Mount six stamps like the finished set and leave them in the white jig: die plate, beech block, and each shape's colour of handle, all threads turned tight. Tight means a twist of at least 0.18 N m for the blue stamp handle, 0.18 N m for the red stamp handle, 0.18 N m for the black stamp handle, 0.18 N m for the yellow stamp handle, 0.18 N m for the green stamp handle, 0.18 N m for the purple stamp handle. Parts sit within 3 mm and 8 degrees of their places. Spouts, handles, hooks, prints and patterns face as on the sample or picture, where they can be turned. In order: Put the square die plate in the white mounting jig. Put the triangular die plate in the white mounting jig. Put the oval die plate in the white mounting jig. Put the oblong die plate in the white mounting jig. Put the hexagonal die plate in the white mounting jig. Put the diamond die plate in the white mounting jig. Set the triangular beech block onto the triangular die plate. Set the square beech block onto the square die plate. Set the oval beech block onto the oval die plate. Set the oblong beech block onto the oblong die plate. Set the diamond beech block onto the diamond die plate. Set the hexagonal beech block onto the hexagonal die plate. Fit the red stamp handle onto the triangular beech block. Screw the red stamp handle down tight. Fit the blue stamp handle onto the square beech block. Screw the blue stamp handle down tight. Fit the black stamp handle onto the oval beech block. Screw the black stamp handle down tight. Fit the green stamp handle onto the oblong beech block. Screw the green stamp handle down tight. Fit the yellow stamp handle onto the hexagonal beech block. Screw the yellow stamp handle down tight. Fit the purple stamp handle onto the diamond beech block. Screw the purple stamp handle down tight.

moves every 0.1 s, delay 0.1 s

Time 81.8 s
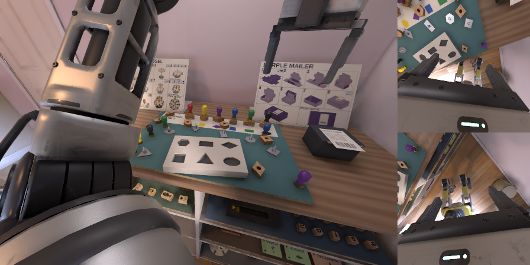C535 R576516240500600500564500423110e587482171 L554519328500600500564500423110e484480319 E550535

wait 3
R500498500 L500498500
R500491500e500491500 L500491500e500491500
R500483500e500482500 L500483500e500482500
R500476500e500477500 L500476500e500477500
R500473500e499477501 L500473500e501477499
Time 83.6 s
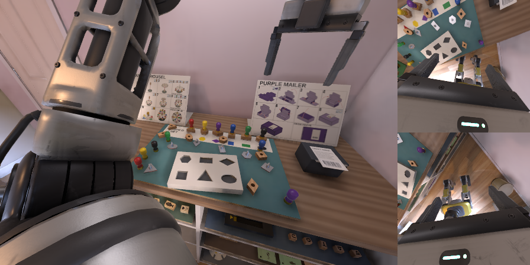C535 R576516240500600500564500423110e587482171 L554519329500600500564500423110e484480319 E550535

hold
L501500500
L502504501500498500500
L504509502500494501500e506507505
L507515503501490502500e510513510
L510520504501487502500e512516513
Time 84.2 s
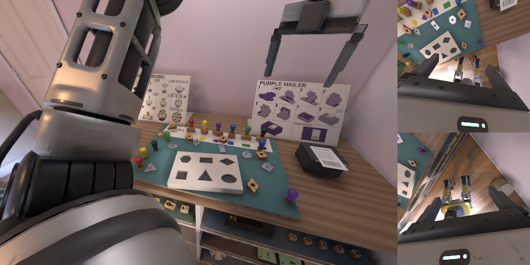C535 R576516240500600500564500423110e587482171 L555521329499600500569501427110e486482321 E550535

L512525504501483502500e514520514
L514530504502480502500e516524515
L515533505502477501500e516529517
L515536506502474500500e515533518
L515538507501472499500e514536517
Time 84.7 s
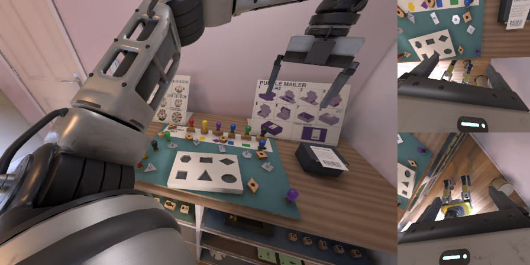C535 R576516240500600500564500423110e587482171 L562536331495600502590505456110e494496330 E550535

L514538507501470499500e513538516
L513538508501468498500e511540515
L511538508501467498500e508541513
L509537508500468498500e506540510
L507534508500469498500e504537508
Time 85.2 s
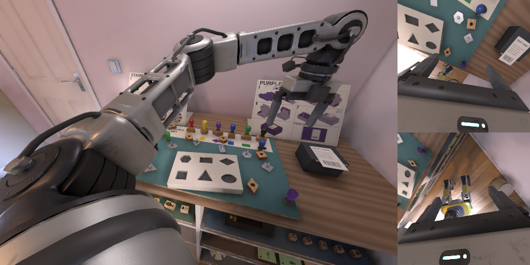C535 R576516240500600500564500423110e587482171 L569557335497600501599503511110e500517337 E550535

L505531509500471498500e501533506
L503528509500473498500e500530505
L501524508500477498500e500528504
L500518506500482499500e499520502
Re500500500 L500513504500488499500e499513501
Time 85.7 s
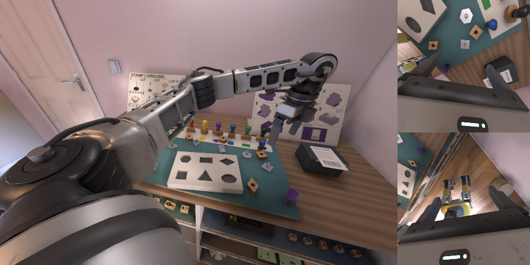C535 R576516240500600500564500423110e587482171 L571572340500600500582500557110e500532339 E550535

L500507502500493500500e498508501
hold
hold
hold
hold
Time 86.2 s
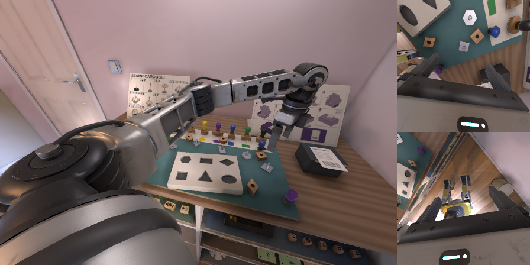C535 R576517240500600500564500423110e587482171 L571576341500600500577500564110e500535339 E550535

hold
L500501500500500500460
L500509500500500500460
L500520500500500500460
L500532500500500500462
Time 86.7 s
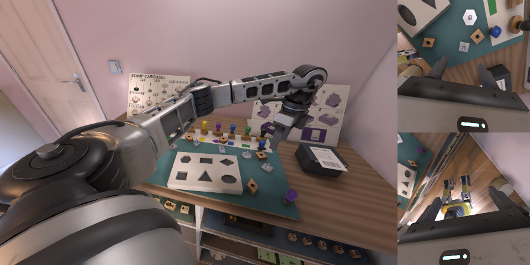C535 R576517240500600500564500423110e587482171 L571579340500600500577500564053e500537340 E550535

L500538500
L500531500
L500517500
L500506501
hold
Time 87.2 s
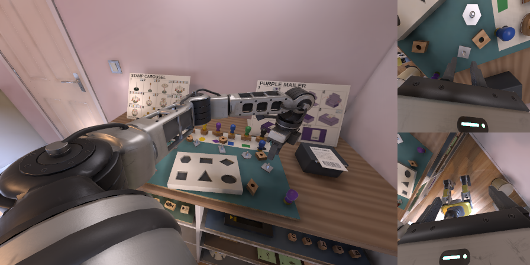C535 R576517240500600500564500423110e587482171 L571592340500600500577500564032e499543340 E550535

hold
L500500500
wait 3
L500507500500500500492
L500515500
L500526500500499500500
L500531500
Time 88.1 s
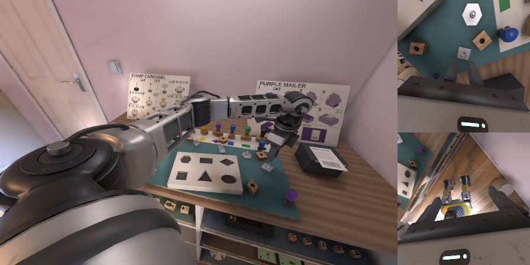C535 R576517240500600500564500423110e587482171 L571596341500600500577500564024e499546339 E550535

L500527500
L500517500500500500493
L500507500
L500502500500500500483
L500500500
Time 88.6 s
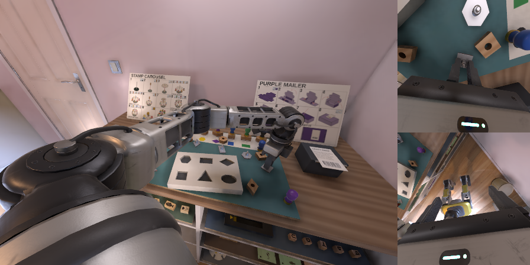C535 R576517240500600500564500423110e587482171 L571606341500600500576500564011e499549339 E550535

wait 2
L500499500
L500491500
L499481500
L491469499500503500500
L479462497500507500500
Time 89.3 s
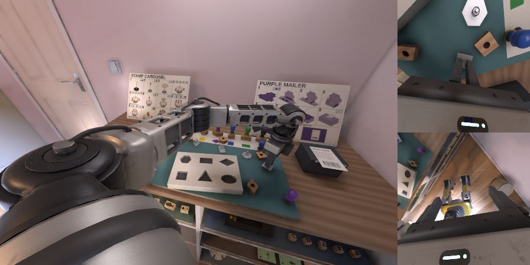C535 R576517240500600500564500423110e587482171 L570601340500600500577500564011e497546340 E550535

L459469494500512500500
L443482491499516500500
L434493490499518501500
L432498489499518501500
L431501489499519501500
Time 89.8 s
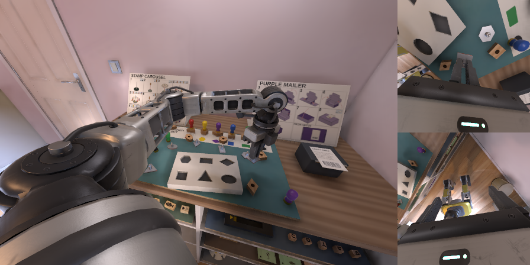C535 R576517240500600500564500423110e587482171 L548590337501600500589499546011e477543346 E550535

L431501489499519501500
L431501489500519501500
L432501489500518501500
L432502489499518501500
L434503489499518500500
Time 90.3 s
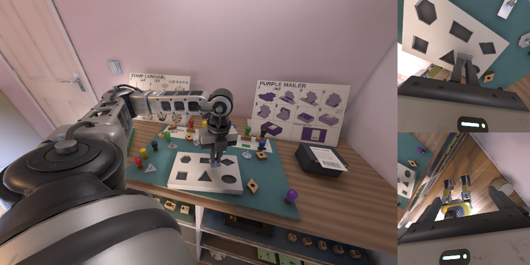C535 R576517240500600500564500423110e587482171 L508590331500600501599500510011e433538339 E550535

L442511490499515500500e440485460
L455517492500511501500e456489465
L474518496500506501500e477495479
L490514499
L498508500
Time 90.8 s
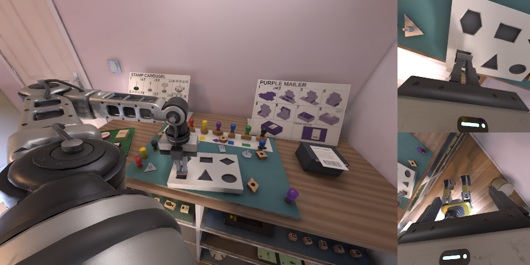C535 R576515240500600500564500423110e587481171 L485595328500600500599500490011e414532325 E550535

L500503500500500500500
hold
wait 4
L500501500
L501503500
L501505500
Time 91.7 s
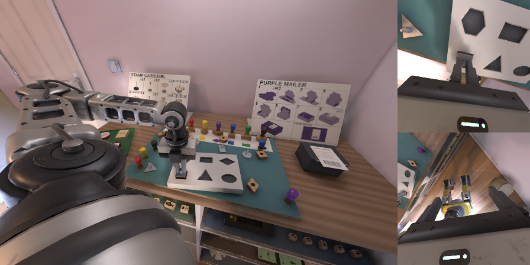C535 R576516240500600500564500423110e587481171 L485597327500600500599500490011e414532325 E550535

L500506500
L500507500
L500507500
L500508500
L500507502
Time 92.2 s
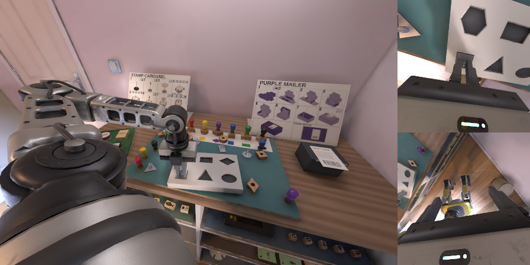C535 R576516240500600500564500423110e587481172 L485600327500600500599500489011e414532326 E550535

hold
L500504502
hold
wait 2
L500502501
L500501500
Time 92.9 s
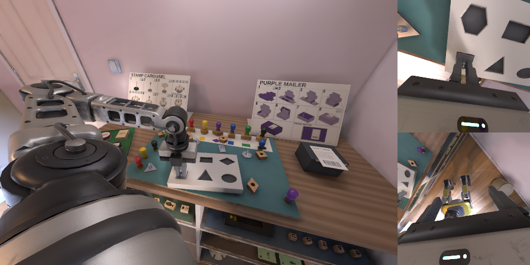C535 R576516240500600500564500423110e587481172 L485600327500600499599500489011e414532326 E550535

L500501498
hold
L499502497
L500503498
L500506500
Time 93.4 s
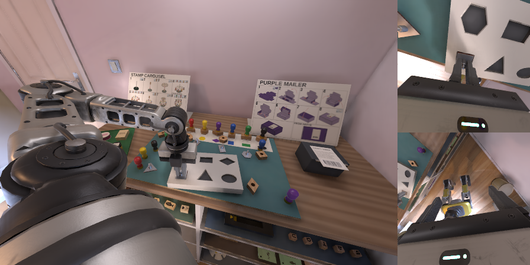C535 R576516240500600500564500423110e587481171 L485600327500600501599500490011e414532325 E550535

L500508502
L500508501
L500507501
L500505501
L500502500
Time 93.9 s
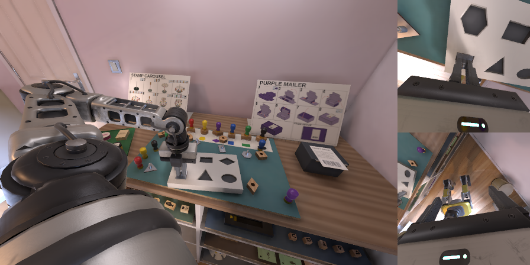C535 R576516240500600500564500423110e587481172 L485600327500600500599500490011e414532326 E550535

hold
hold
hold
L500500500
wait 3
L500500500500500500511
hold
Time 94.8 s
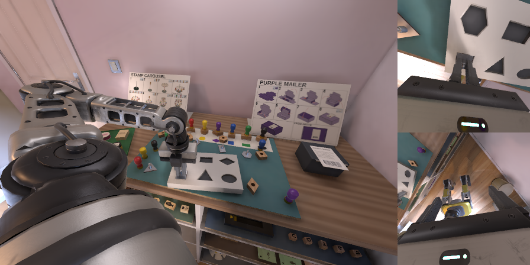C535 R576515240500600500564500423110e587481171 L485600327500600500599500490018e414532326 E550535

hold
hold
L500497500
L500490500
L496482502500495500500
L487475505500480500500
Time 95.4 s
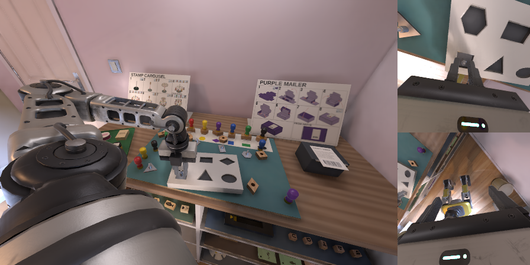C535 R576516240500600500564500423110e587481171 L485597327500600500600500490022e413532324 E550535

L476475509500465500510
L466484513500453500500
L459493516500447500500e474491459
L456498517500445500500e477492458
L457501517500447500500e482492462
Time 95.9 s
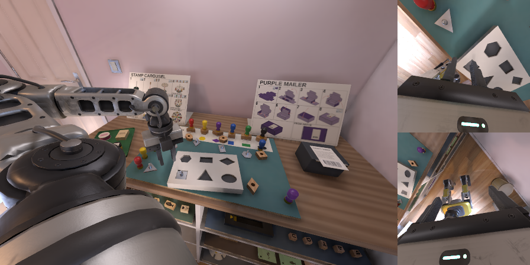C535 R576516240500600500564500423110e587481171 L469589333500600500579500561032e400527306 E550535

L460503515500452501500e488493470
L467505512500462501500
L479506508500479500500
L490505504500493500500
hold
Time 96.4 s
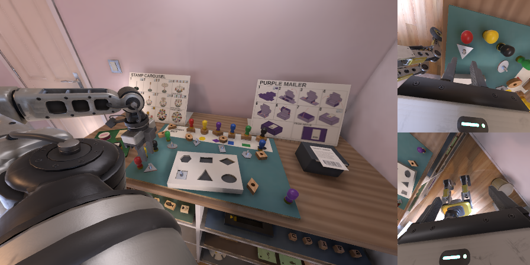C535 R576516240500600500564500423110e587481171 L452591340500600500525500597032e397524295 E550535

hold
hold
hold
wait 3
L500507500500500500492
L500516500500501500500
